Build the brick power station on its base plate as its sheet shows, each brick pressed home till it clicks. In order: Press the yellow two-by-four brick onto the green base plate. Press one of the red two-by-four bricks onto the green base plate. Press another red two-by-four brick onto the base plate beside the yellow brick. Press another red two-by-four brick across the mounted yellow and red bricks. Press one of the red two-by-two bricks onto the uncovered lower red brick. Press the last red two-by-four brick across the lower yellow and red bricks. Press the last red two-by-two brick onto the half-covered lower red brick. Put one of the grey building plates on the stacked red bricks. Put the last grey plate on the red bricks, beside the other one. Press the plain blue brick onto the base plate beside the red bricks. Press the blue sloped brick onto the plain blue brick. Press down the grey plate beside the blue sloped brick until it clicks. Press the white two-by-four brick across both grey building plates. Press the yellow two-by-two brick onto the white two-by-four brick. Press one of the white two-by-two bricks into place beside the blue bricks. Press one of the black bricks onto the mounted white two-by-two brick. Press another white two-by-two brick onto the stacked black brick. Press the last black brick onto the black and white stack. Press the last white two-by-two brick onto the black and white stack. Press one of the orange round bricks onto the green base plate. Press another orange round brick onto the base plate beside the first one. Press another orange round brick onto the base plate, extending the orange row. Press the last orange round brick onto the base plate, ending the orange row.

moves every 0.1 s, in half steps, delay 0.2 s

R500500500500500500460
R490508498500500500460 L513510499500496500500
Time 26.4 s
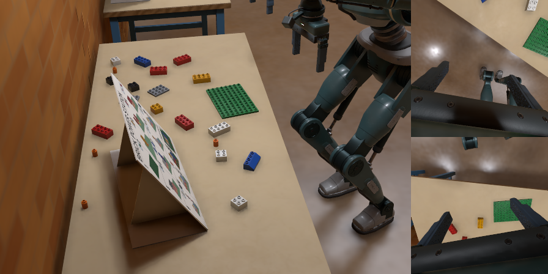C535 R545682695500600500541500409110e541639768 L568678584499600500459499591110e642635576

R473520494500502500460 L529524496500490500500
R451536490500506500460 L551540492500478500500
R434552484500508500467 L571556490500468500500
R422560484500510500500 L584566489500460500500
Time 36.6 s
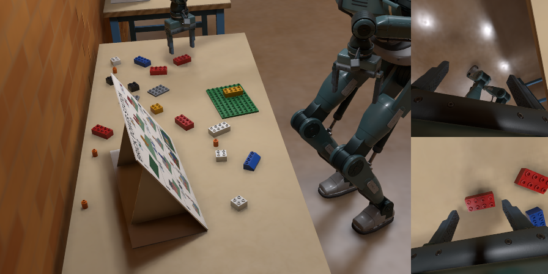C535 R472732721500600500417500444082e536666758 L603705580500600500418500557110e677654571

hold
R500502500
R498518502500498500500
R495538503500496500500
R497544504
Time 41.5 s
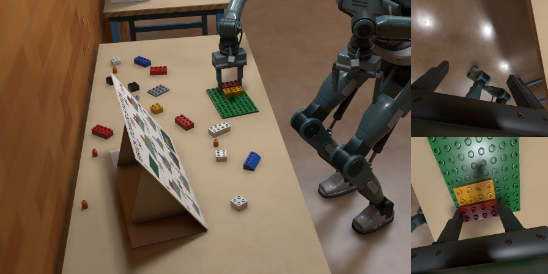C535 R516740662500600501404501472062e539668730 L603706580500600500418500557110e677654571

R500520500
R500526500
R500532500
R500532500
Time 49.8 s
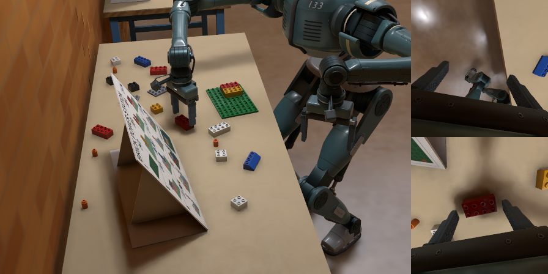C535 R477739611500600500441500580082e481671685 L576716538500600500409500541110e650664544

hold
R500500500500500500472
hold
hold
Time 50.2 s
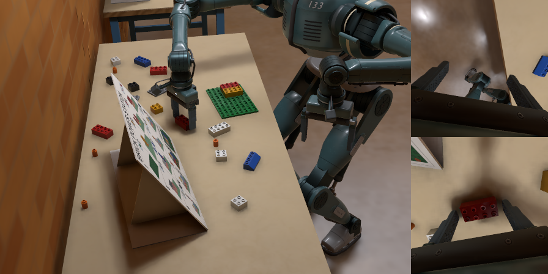C535 R477743611500600500440500580082e481673684 L576716538500600500409500541110e650664544

hold
hold
hold
hold
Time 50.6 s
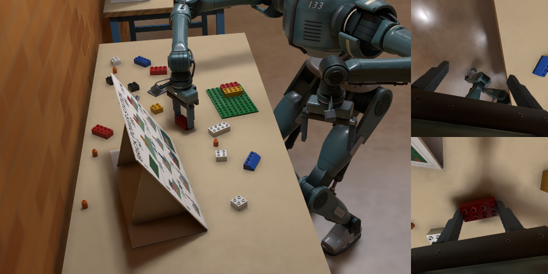C535 R477743611500600500440500580063e481673684 L576716538500600500409500541110e650664544

hold
R500476500
R502454500500498500500
R507446506500494500500e498468512
R518452514500486498500e496468518
R539460530500470500500
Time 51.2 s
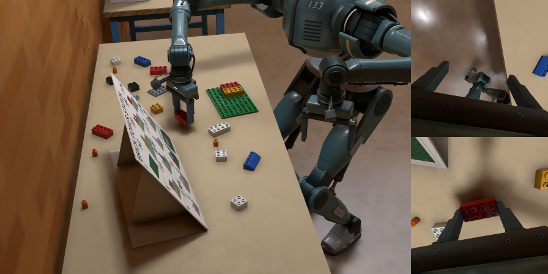C535 R477738611500600500440500580063e481670685 L576716538500600500409500541110e650664544

R560472545500456500500
R568482555500448500500
R570488557502444498500
R570494555502442498500
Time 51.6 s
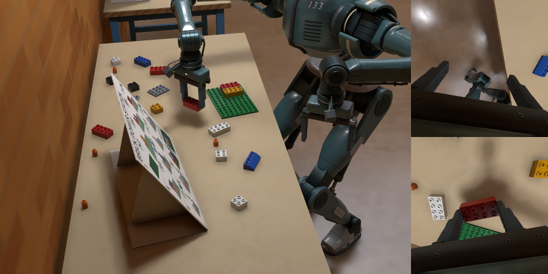C535 R485729617499600499424500565063e479664692 L576716538500600500409500541110e650664544

R571498553500444498500
R571500553500444500500
R569502553502444500500
R570508555502444498500e498498520
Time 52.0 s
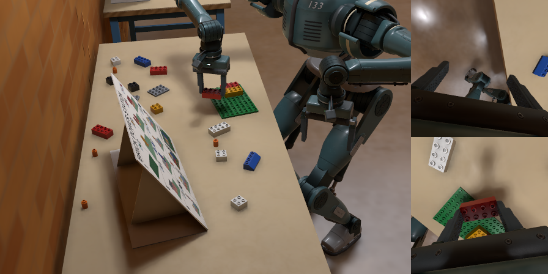C535 R502728631500600499403500524063e478663700 L576716538500600500409500541110e650664544

R569514553500448498500e499496516
R555524542500458500500e499508506
R537534528500470500500e498518500
R520542514500482498500
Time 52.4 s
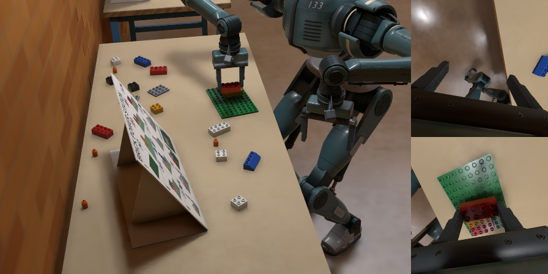C535 R517730642500600499401500483063e478663705 L576716538500600500409500541110e650664544

R505540505
R500524500
R500508500500500500500
hold
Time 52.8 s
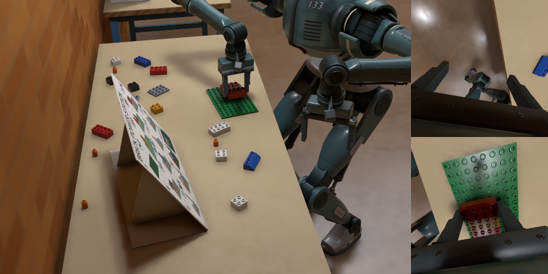C535 R521738645500600500404500472063e477667704 L576716538500600500409500541110e650664544

hold
R497504505
R496506511
R496508509
R497508504
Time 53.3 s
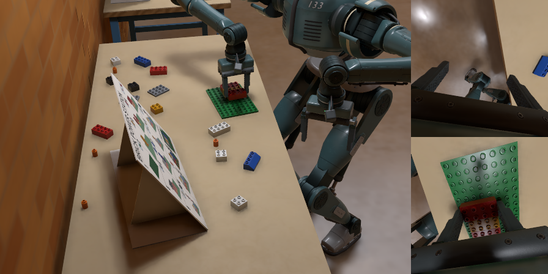C535 R520738646500600500404500472063e477668705 L576716538500600500409500541110e650664544

R498510500
R500510500
R500514500
R500520500
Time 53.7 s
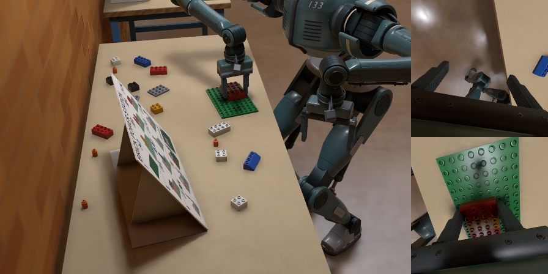C535 R520740647500600500404500472063e477669706 L576716538500600500409500541110e650664544

R500526500502500500500
R500528500
R500528502
R500526502
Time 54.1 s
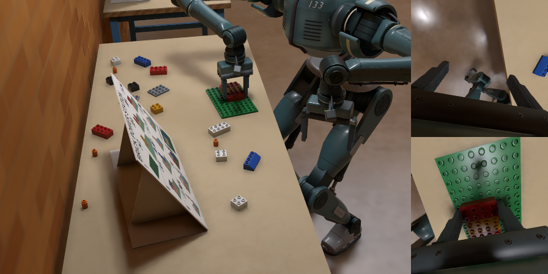C535 R520741647500600500404500472063e477670706 L576716538500600500409500541110e650664544

R500516502
R500506502
R500504502
hold
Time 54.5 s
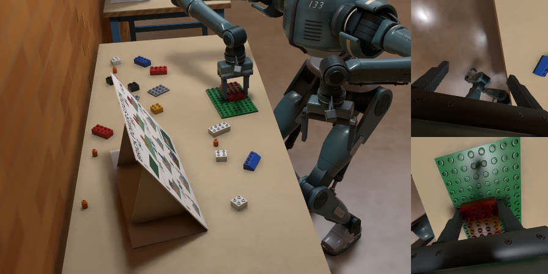C535 R520741647500600500404500472063e477670706 L576716538500600500409500541110e650664544

hold
hold
R500504500500500500510
R500504500500500500508
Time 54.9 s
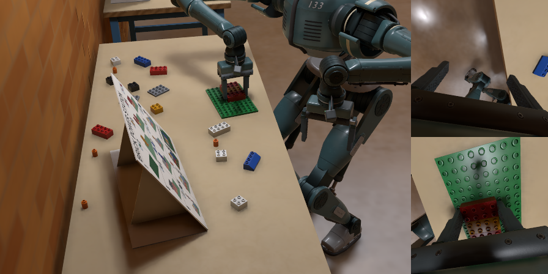C535 R520741647500600500404500472063e477670706 L576716538500600500409500541110e650664544

hold
hold
R500496500
R500478500
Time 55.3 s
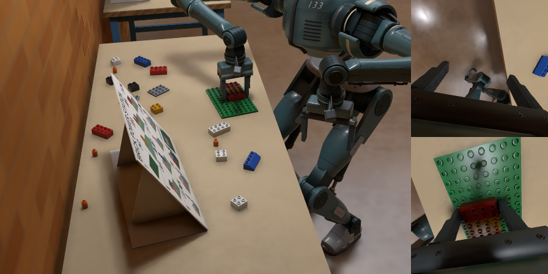C535 R520742647500600500404500472071e477670706 L576716538500600500409500541110e650664544

R498460500
R489454496498502500500
R474458488496506501511
R448466477493510505500
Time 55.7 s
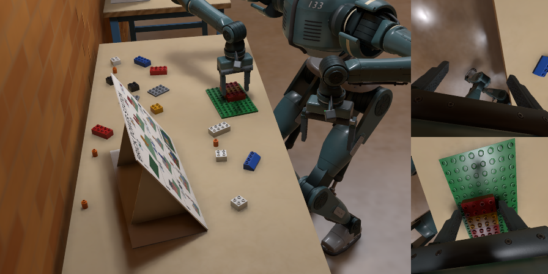C535 R520736647500600500404499472071e477668706 L576716538500600500409500541110e650664544

R425476468491514506500e501486525
R406484462487518505500e503488527
R400490459484520507500
R396494458482522509500
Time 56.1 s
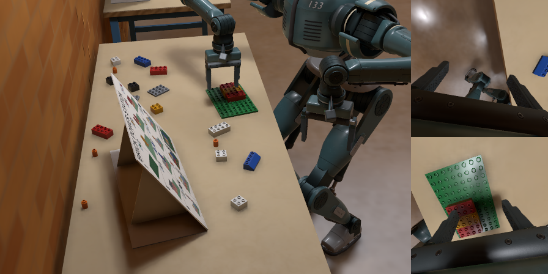C535 R507729641496600494402495481082e477664711 L576716538500600500409500541110e650664544

R399496457480522508500
R398498459480522506500
R397498456478522506500
R395498456476522505500
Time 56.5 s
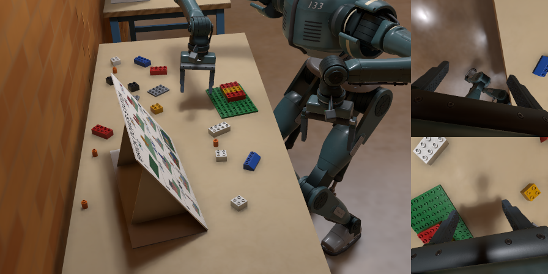C535 R485728632489598482401489498082e478665715 L576716538500600500409500541110e650664544

R397496456476522505500e499506494
R399496457477524503500e499510487
R397494454477522503500e498512479
R399498457477520503500
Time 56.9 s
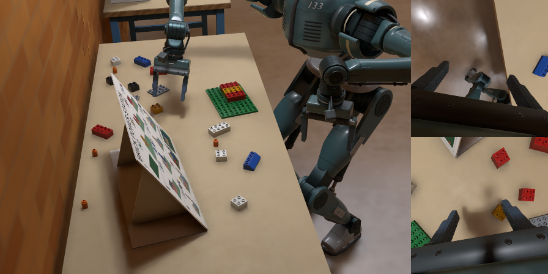C535 R465728624483594470402487514082e477667715 L576716538500600500409500541110e650664544

R399498457477520503500
R401496457477520501500
R399498455476520499500
R403502455478518499500
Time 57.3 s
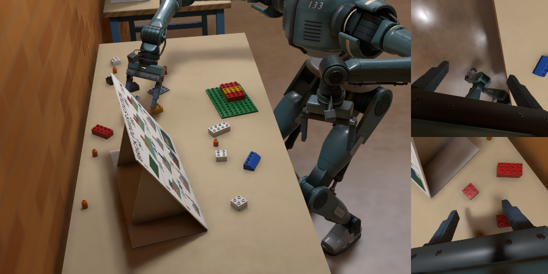C535 R440726614475587457406490534082e477671709 L576716538500600500409500541110e650664544

R407506458480514500500
R421514465484512501500
R440524473487510501500
R467530483492506500500
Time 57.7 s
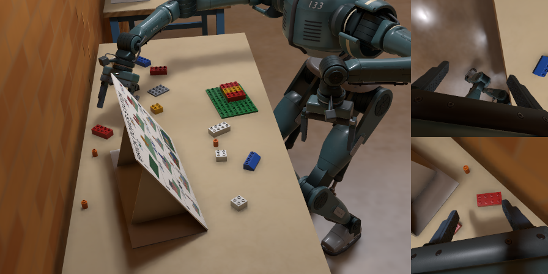C535 R419727605470580447411497546082e478677697 L576716538500600500409500541110e650664544

R486532491494504501500
R497522495
hold
hold
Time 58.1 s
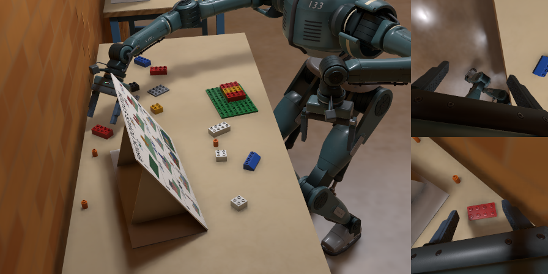C535 R412732603468577445413500550082e481682687 L576716538500600500409500541110e650664544

hold
R497520493500506498500
R492538488500510498500
R496546489
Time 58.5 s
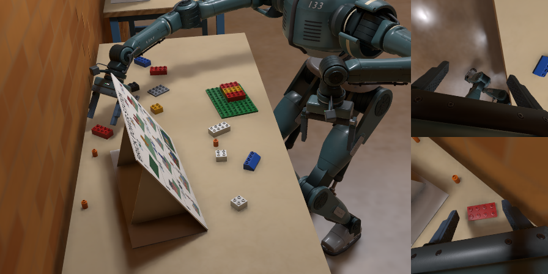C535 R412733602468576444413500550082e481683687 L576716538500600500409500541110e650664544

R498536498
R500522500
hold
R500500500
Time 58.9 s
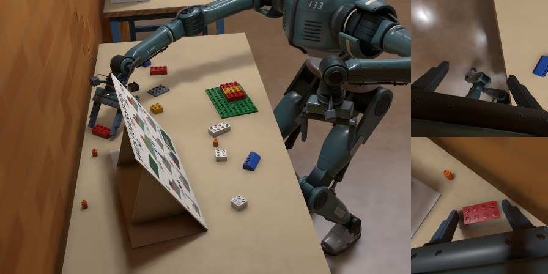C535 R411742601466577446416500554082e484687681 L576716538500600500409500541110e650664544

R500500500500500500473
hold
R500500500
hold
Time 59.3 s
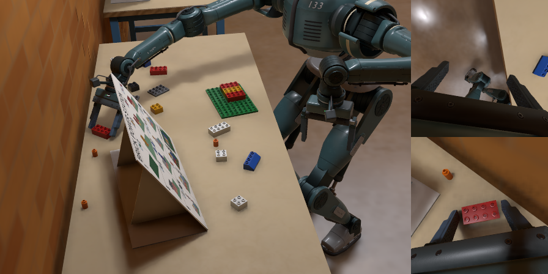C535 R411742601466577446416500554074e484687681 L576716538500600500409500541110e650664544

hold
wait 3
R500478500
R500456500
R505446503504496501500
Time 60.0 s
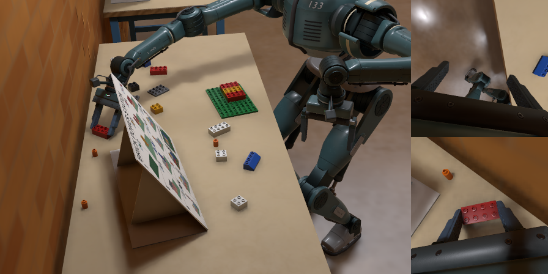C535 R411742601466577446416500554063e484687681 L576716538500600500409500541110e650664544

R517452508508490502500
R541462521514478503500
R566472534520468502500
R582482546524460501500
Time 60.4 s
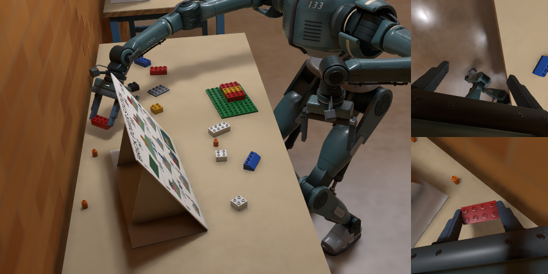C535 R413733602467578447414498551063e481681686 L576716538500600500409500541110e650664544

R586490546527454499500
R588496547527450499500
R585498544523450499500
R583500544521448496500
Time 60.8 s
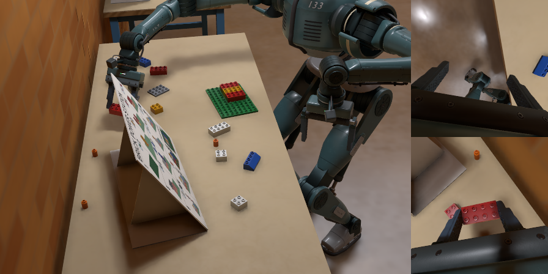C535 R429728610479586453403490524063e478676700 L576716538500600500409500541110e650664544

R579500541519448496500e498484528
R578500539517448495500
R577500541516448493500
R577498541514446493500
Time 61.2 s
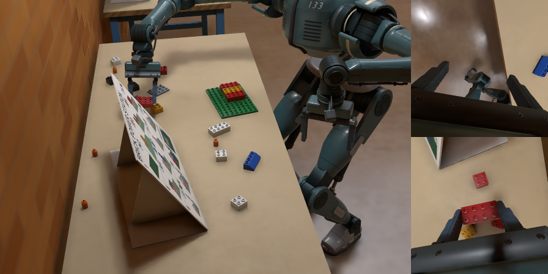C535 R444728618494592461401490490063e477673709 L576716538500600500409500541110e650664544

R575498540512446492500
R574498538510446490500
R575498540509446488500
R575496540505446487500
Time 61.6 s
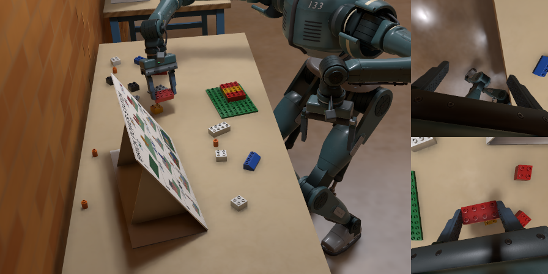C535 R461727627510596473412496452063e477672714 L576716538500600500409500541110e650664544

R575496540503446484500
R575496540501448484500
R577496541502448482500
R579496543500448482490e501502513
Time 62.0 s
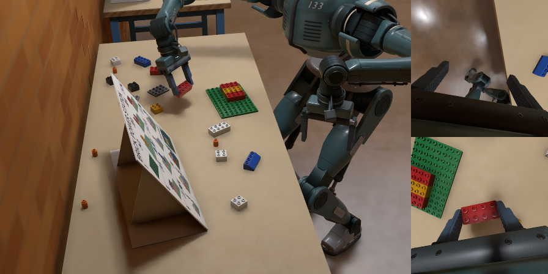C535 R479727637529595487442506419063e478673718 L576716538500600500409500541110e650664544

R579496543496450479500
R581496543495452476500
R584498546495452476500
R586500546493452476500
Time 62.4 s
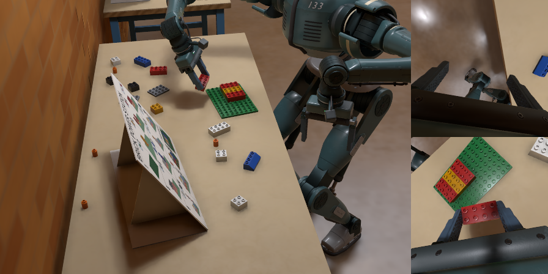C535 R496726646544590500478511403062e478674721 L576716538500600500409500541110e650664544

R583506544491456476500
R570516539492466480500e504520509
R551524529493476484500e503514505
R529530516496484489500e502516500
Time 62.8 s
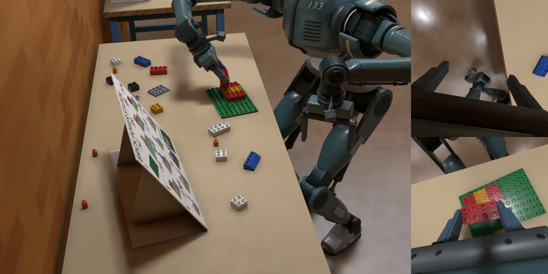C535 R514726656557581513514505401062e479679723 L576716538500600500409500541110e650664544

R511532506499492494500
R502522500
hold
hold
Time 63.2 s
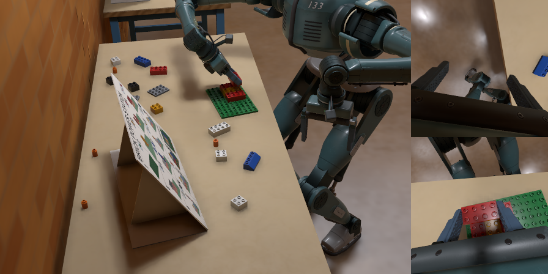C535 R522732660562577518527501404062e479682724 L576716538500600500409500541110e650664544

hold
R500502500498498500500
R500506498
R500508498
R500506500
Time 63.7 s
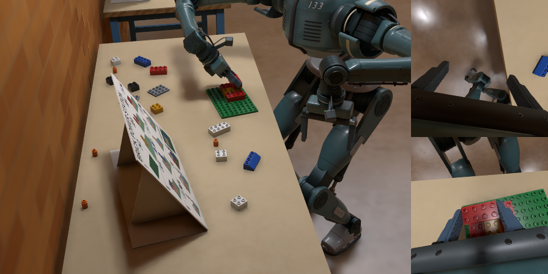C535 R522733660562577518528500404062e479683724 L576716538500600500409500541110e650664544

R500506500
R500508500
R502514500
R504520501
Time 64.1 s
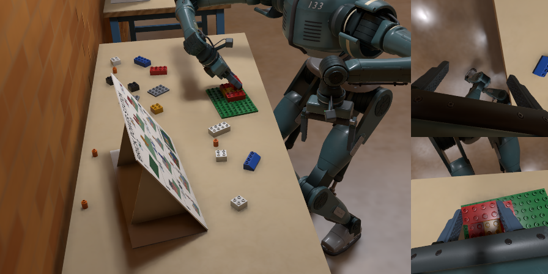C535 R522734660562577518528500404062e479684724 L576716538500600500409500541110e650664544

R506526501
R508532502
R507534504
R507524504
